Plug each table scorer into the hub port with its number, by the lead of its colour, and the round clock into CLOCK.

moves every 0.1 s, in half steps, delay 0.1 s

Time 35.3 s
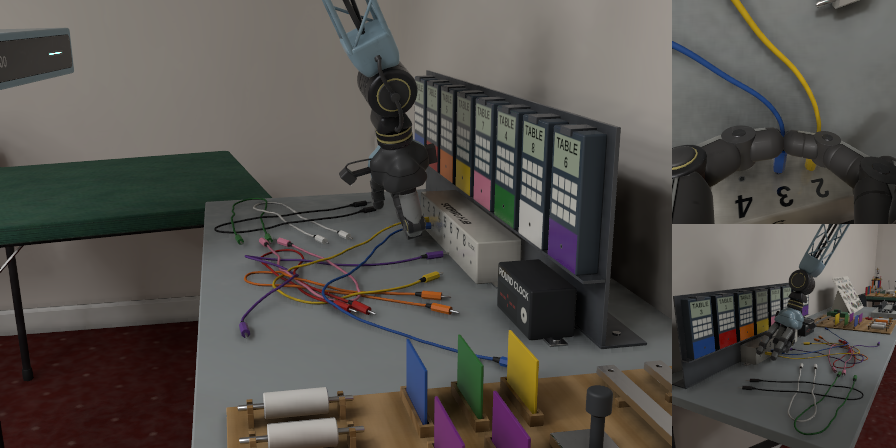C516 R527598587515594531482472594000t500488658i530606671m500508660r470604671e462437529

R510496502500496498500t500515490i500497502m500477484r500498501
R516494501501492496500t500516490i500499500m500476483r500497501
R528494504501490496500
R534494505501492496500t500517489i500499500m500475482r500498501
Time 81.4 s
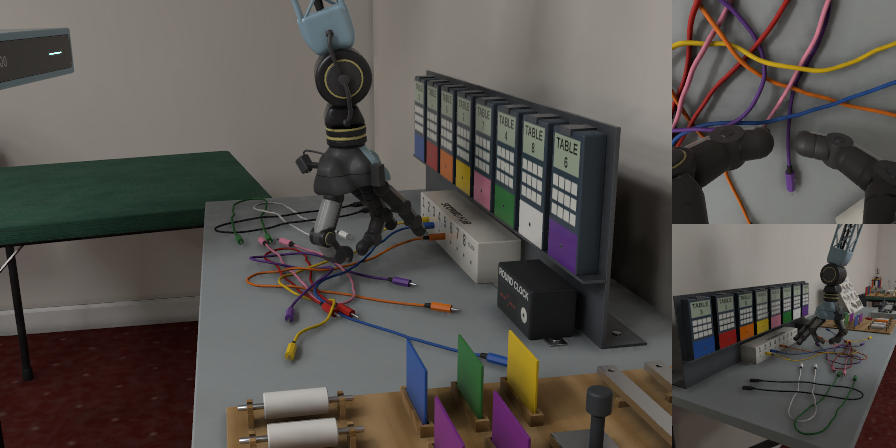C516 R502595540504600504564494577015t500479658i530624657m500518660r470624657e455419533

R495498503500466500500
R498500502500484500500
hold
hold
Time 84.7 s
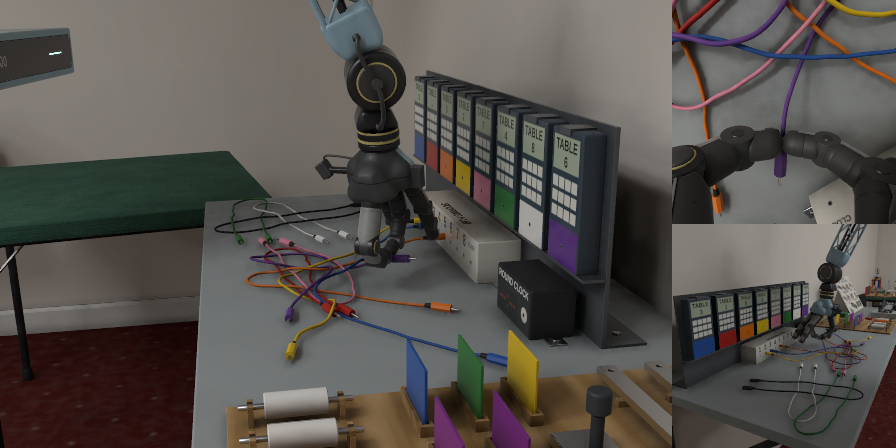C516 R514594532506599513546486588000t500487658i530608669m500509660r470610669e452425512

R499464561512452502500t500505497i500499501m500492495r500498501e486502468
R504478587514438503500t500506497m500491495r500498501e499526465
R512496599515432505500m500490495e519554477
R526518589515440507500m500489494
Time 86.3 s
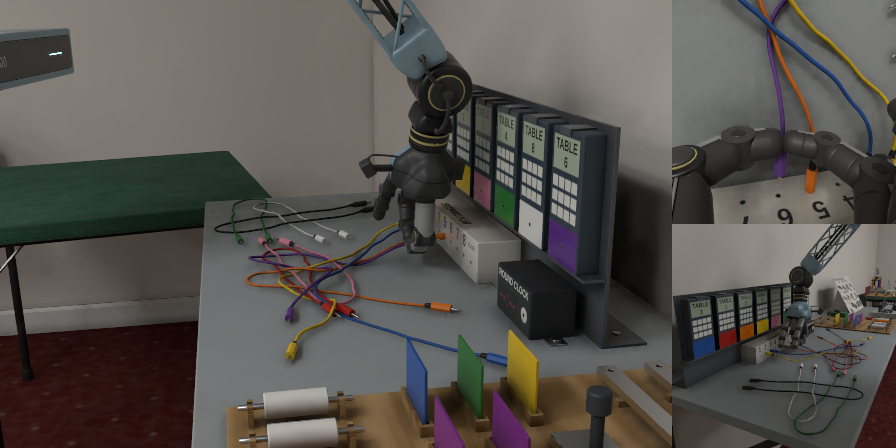C516 R525596559487596526486472595000t500488658i530598675m500508660r470598675e460447509

R516506503i500498501r500498501
R507508504
R507508504
R508506502498500498500
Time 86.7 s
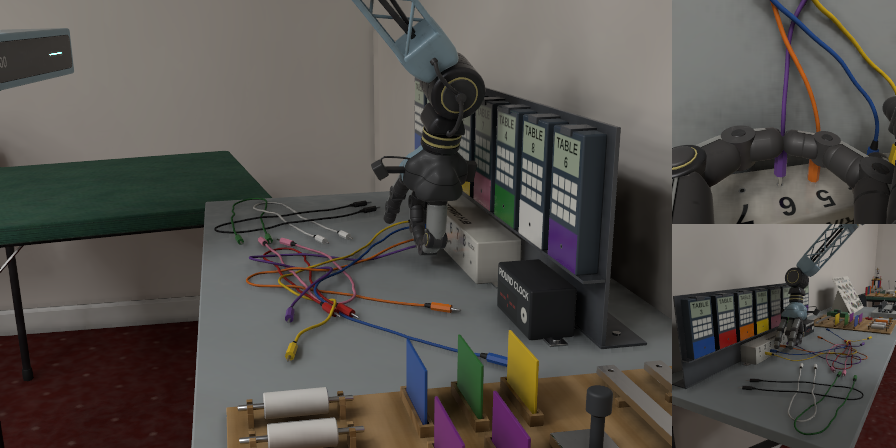C516 R529598560486596526485472595000t500488658i530596676m500508660r470596676e462451511

R506500499
R506498501t500510494i500499500m500484490r500499500
R508496502t500512492m500481487
R510496500500500498500t500514491m500478485
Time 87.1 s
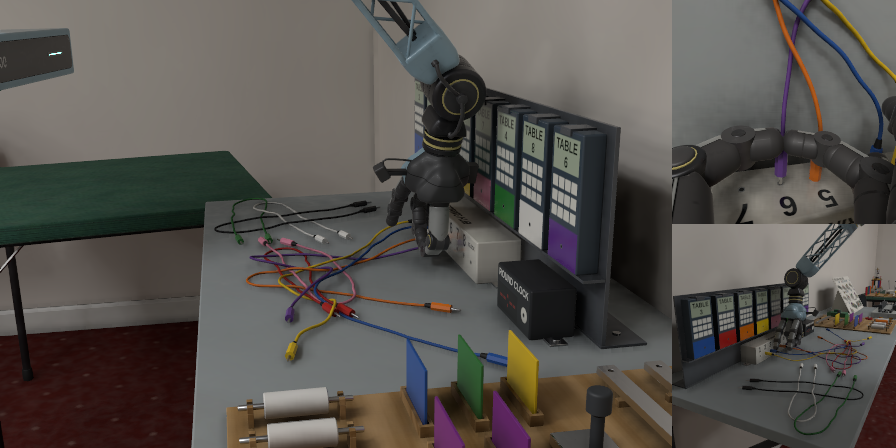C516 R530598560487596526485473595000t500488658i530595676m500508660r470595676e462451512

R510494500t500516490m500475482
R508496500t500517489m500474481r500501500
Ri500502500m500473480r500502499
Rt500518488i500502499m500472479
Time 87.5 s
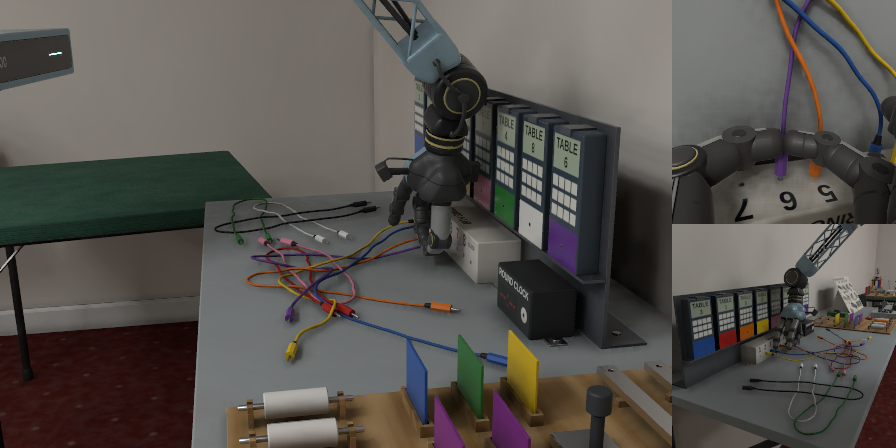C516 R531598560488596526485472595000t500488658i530594676m500509661r470595676e462451512

Rm500471478
Rt500519487
R508496502m500470477
R514496501500496498500
R522494503501492496500t500520485i500499501m500469475r500499500
R528492504499492496500
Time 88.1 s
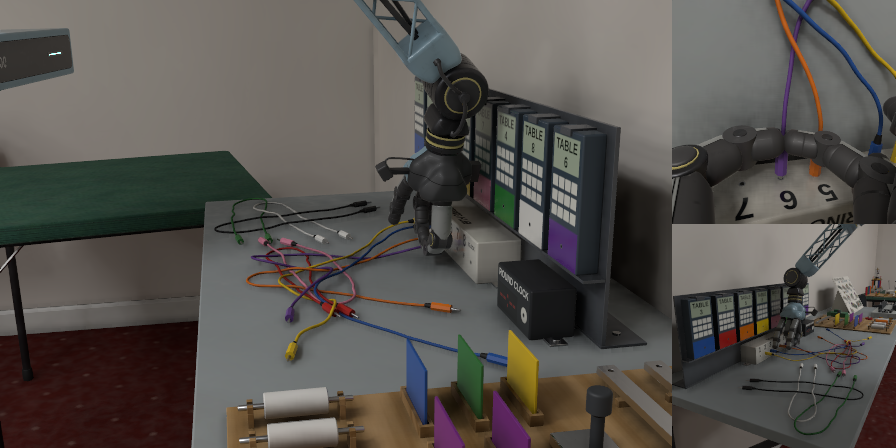C516 R531598560488596526484472595000t500489659i530596675m500509661r470596675e462452512

R530490504499494496500
R525490505
hold
R522492505
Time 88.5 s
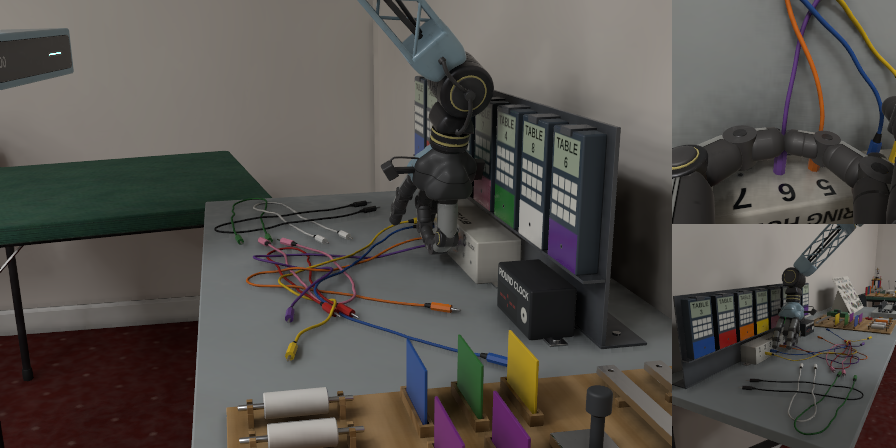C516 R533597560487596525480473594000t500489659i530595676m500509661r470594676e462452512

hold
hold
R512494502
R504498501
R500498500
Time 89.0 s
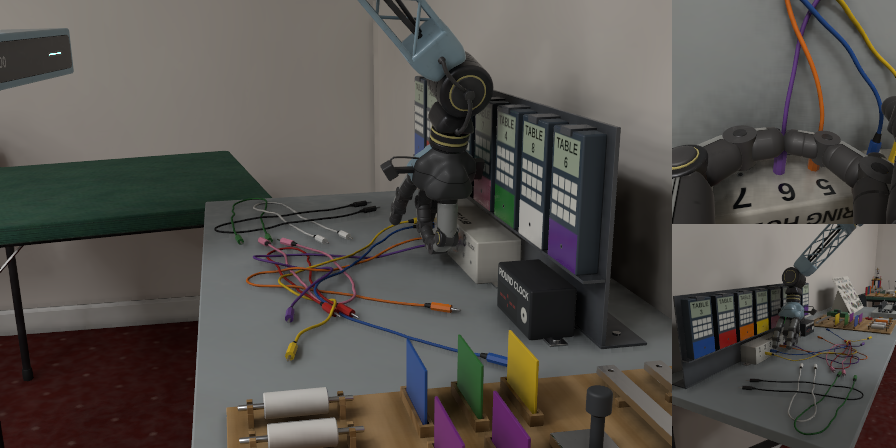C516 R533597560488596525480473594000t500489659i530595676m500509661r470594676e462452512

R498498500t500520485
Rt500514490i500507496m500477483r500505498
R500496500t500501495i500518490m500495493r500514493
Rt500492499i500524485m500508498r500519490
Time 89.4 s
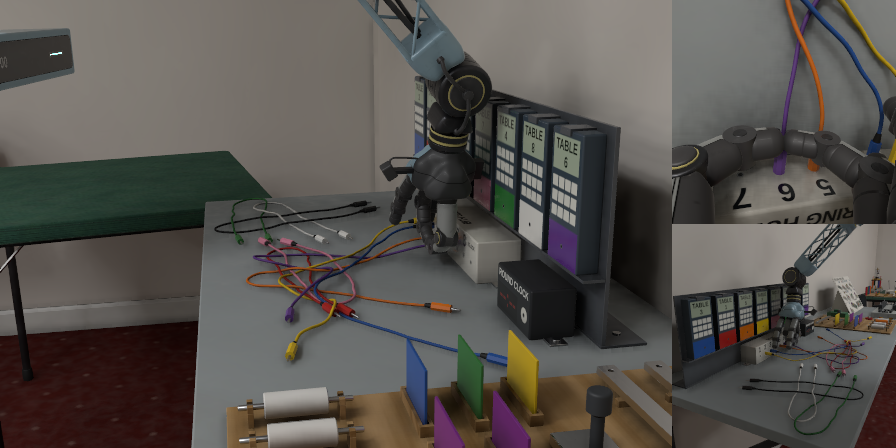C516 R533597560488596525480473594000t500488659i530599674m500508661r470597675e462451512

R500496500t500491499i500516489m500511499r500521487
R498494500t500490501i500514489m500512501r500518487
R496494499t500495500m500506501
R492486498t500498500m500501500
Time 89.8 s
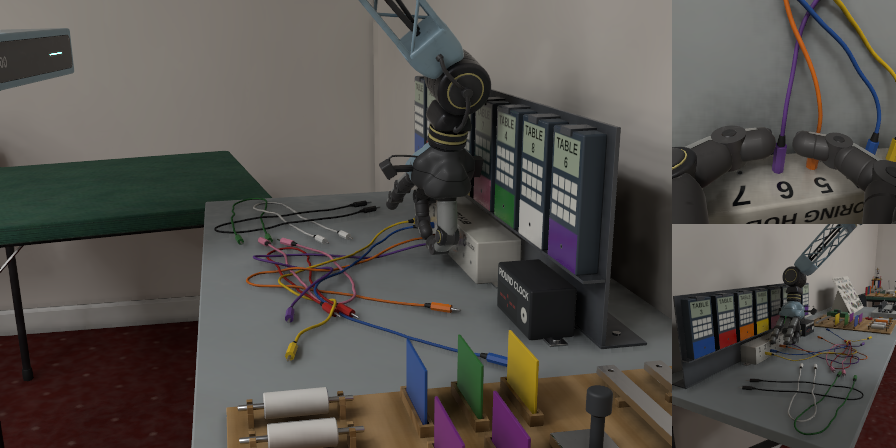C516 R533597560489596525479473594016t500479658i530621660m500519660r470621660e462451512

R486480497m500499500r500502498
R482480496t500501500
R482484496
R488492499
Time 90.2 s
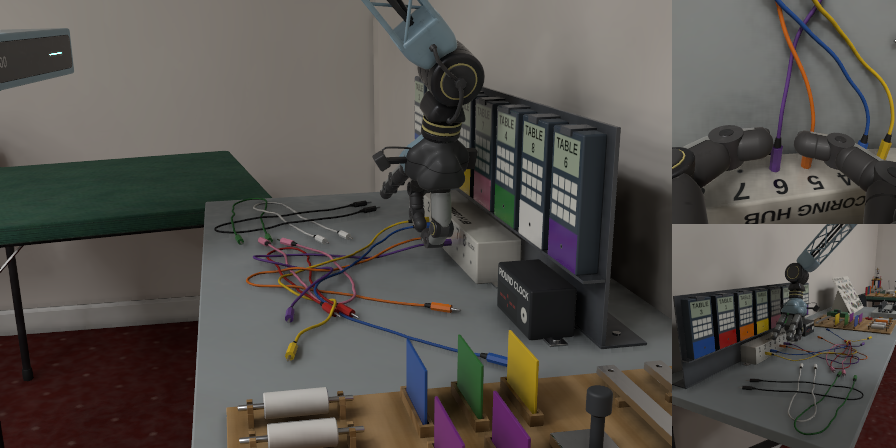C516 R530593559489596525479473594016t500479658i530625657m500519660r470624657e460447511

hold
hold
hold
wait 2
R500498500
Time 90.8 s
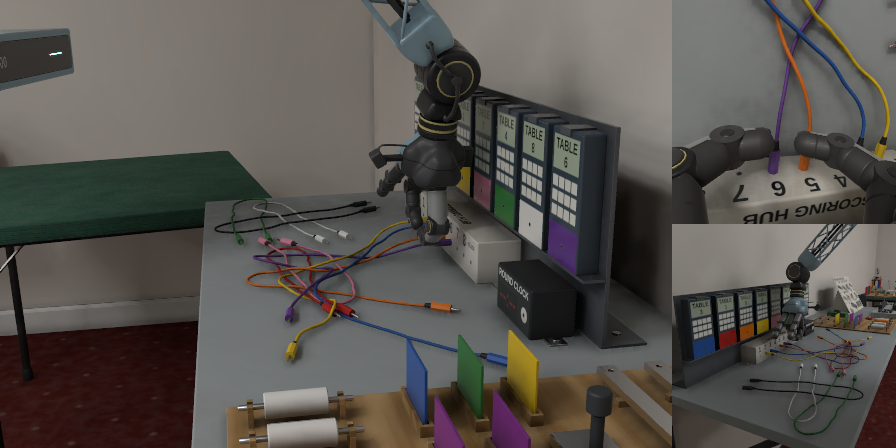C516 R529592559489596525480473594016t500479657i530625657m500519660r470625657e460445510

hold
hold
hold
R490494500500512500500t500498500m500502500
R478490499500526500500t500496500m500504500
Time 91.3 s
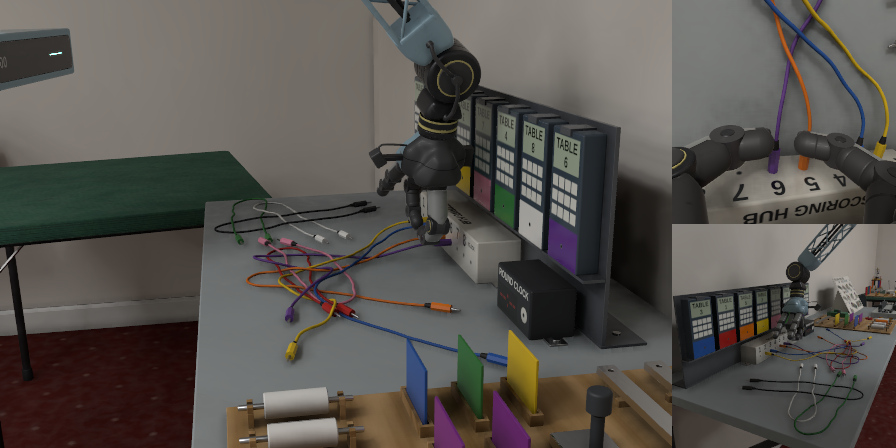C516 R529592559488596525480473594016t500479657i530625657m500519660r470625657e460445510

R461484500498548500500
R453484502496566499500
R451484508494578499500
R452486512494582501500
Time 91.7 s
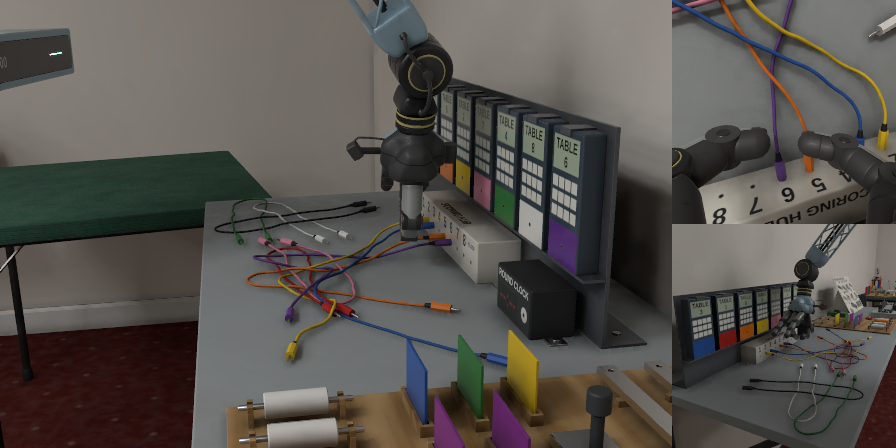C516 R522590559497597526510475596023t500476658i530625657m500522660r470625657e456434512

R458490516494584501500
R463494519494584501500
R467496522495582503500
R469498520495578503500
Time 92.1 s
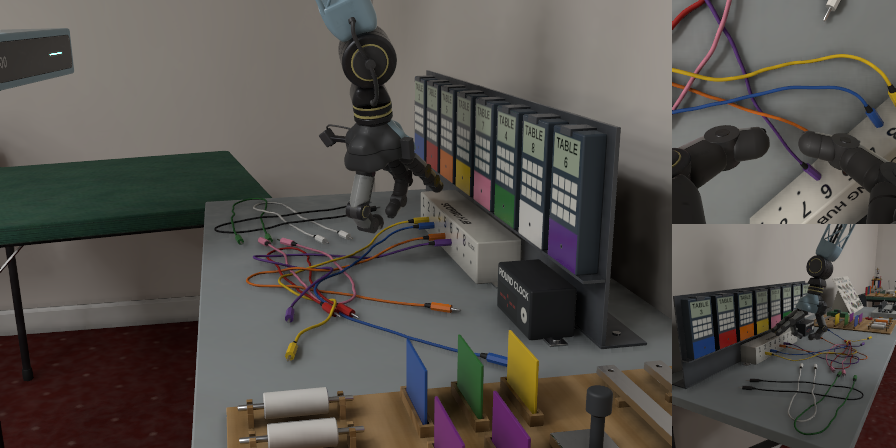C516 R514588562511598519564478574024t500476658i530625657m500523660r470625657e453419529

R473500521495576505500
R473500523495576505500
R475500523497576505500
R475500523497576505500
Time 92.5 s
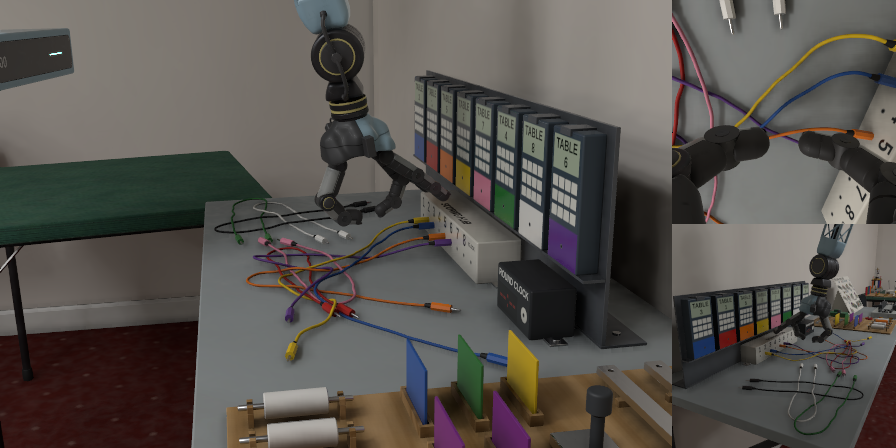C516 R508587566516598509594482528024t500476658i530625657m500523660r470625657e452412552

R473502521497578505500
R474500525499578506500
R474500525499580506500
R473500523500582508500
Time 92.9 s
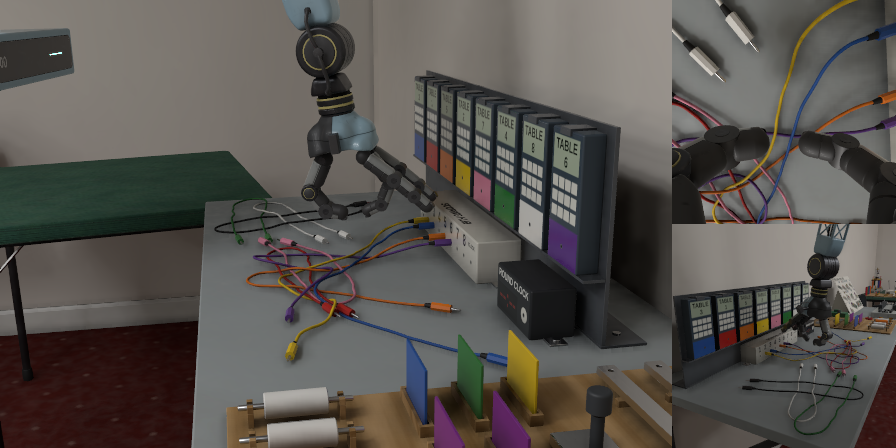C516 R503587570515599499595485472024t500476658i530625657m500523660r470625657e449411574

R472502525500584508500
R473506523501584506500e474526611
R475508521501584504500e475530599
R475510521503584505500e481530582
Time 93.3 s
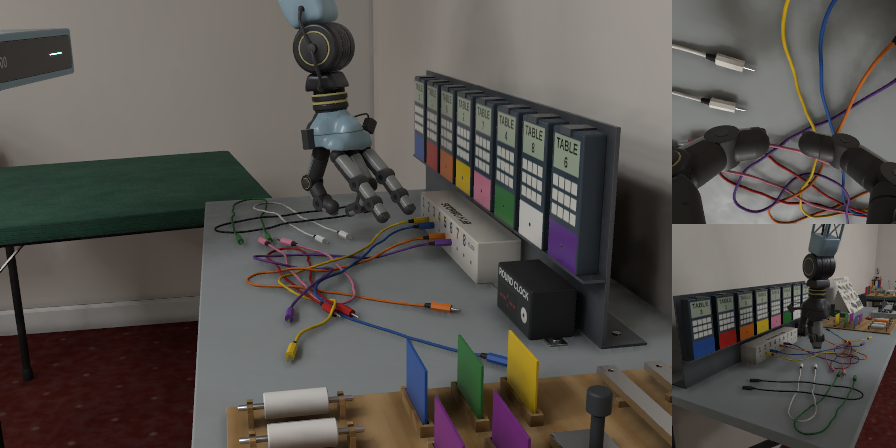C516 R497588574507599493562490422024t500476658i530625657m500523660r470625657e444414597

R478514518505582505500e486532567
R481520514505578503500e493534552
R483528511503568503500e501536535
R491528506502550502500
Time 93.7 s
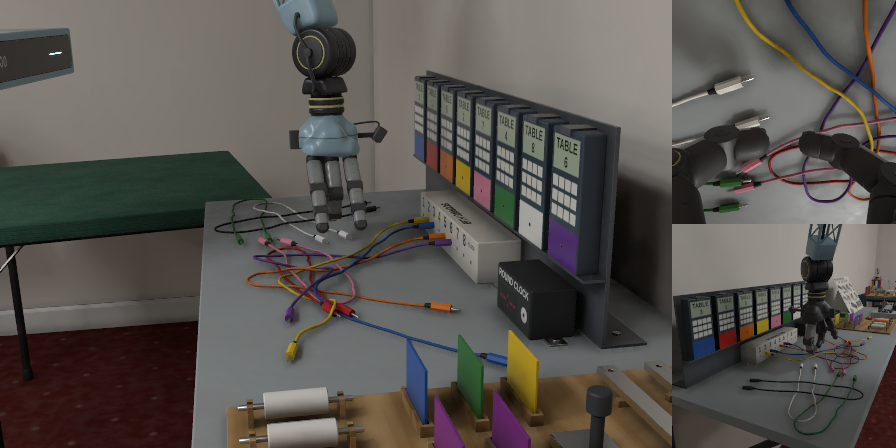C516 R492590578501600494507494400024t500476658i530625657m500523660r470625657e441421611

R497524503502530500500
R500512502502514500500
hold
hold
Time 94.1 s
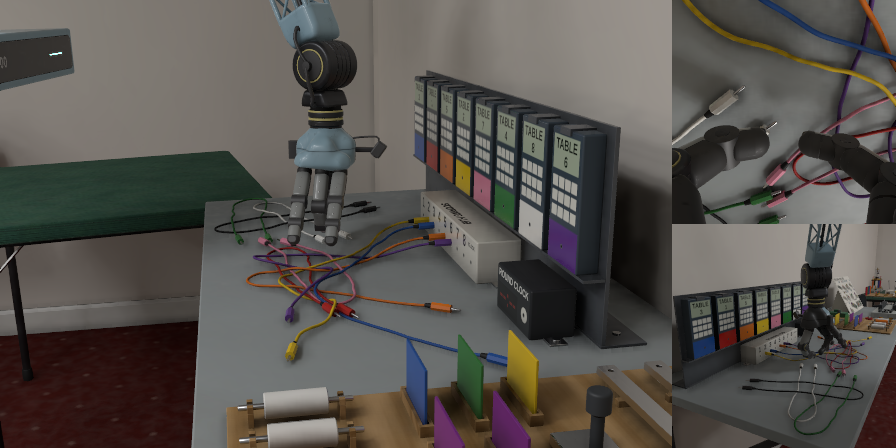C516 R491595579498600495481495402024t500476658i530625657m500523660r470625657e442425613

hold
R481504502
R460508506498502500500
R437514509498506498500
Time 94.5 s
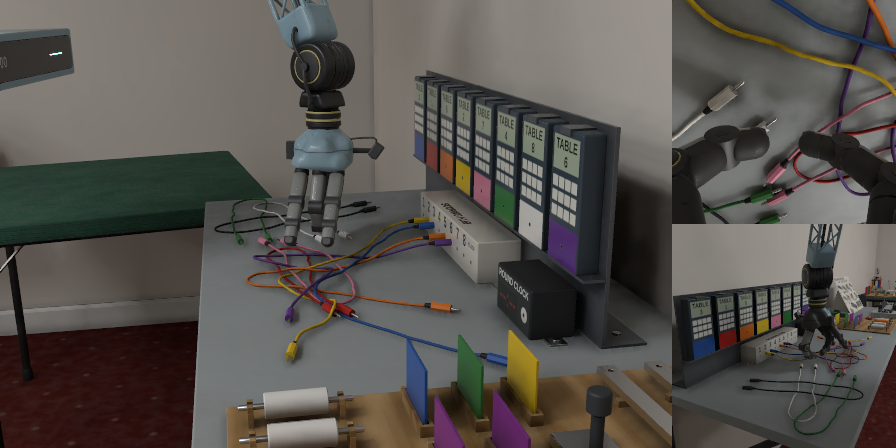C516 R488596580498600496481495402024t500476658i530625657m500523660r470625657e442425613

R426518511498506498500
R441524508500504500500
R468526505500502500500
R489530504
